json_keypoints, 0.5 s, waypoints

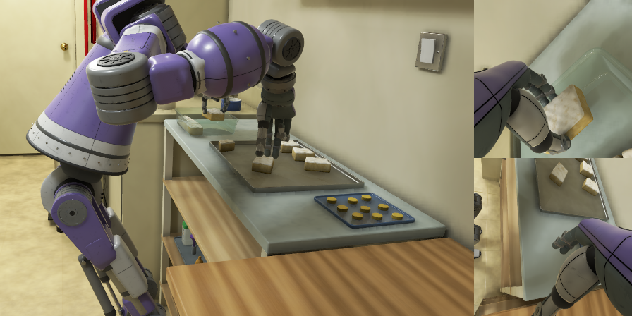R 237 -382 178, -15 -21 -97, 56 79 -26, 96, tips 15 -12 123, 23 106 124, 6 106 125, -10 40 66. L 393 500 74, 0 21 -98, -100 -3 0, 52, tips 15 -13 124, 24 -80 126, 7 -80 125, -10 -42 56. Base. Camera -140 -1239 441, 33 90 -29, 94 -32 7
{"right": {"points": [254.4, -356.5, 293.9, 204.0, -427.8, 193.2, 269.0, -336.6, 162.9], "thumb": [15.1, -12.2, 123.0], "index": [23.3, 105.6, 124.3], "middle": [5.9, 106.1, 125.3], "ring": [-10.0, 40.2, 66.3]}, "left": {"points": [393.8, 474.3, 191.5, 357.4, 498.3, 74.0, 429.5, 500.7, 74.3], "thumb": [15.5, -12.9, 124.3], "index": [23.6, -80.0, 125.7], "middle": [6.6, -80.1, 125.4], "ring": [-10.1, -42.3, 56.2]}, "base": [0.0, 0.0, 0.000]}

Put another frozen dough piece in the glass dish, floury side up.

{"right": {"points": [254.4, -356.6, 294.1, 204.0, -427.9, 193.4, 269.0, -336.8, 163.1], "thumb": [14.9, -11.9, 123.1], "index": [22.6, 105.6, 124.3], "middle": [5.4, 106.2, 125.3], "ring": [-10.0, 40.2, 66.2]}, "left": {"points": [393.8, 473.5, 152.5, 364.7, 497.9, 35.1, 422.3, 499.8, 35.3], "thumb": [16.3, -27.9, 122.2], "index": [22.9, -72.3, 125.1], "middle": [6.4, -72.4, 124.0], "ring": [-10.0, -41.9, 56.9]}, "base": [-0.2, 0.0, 0.000]}
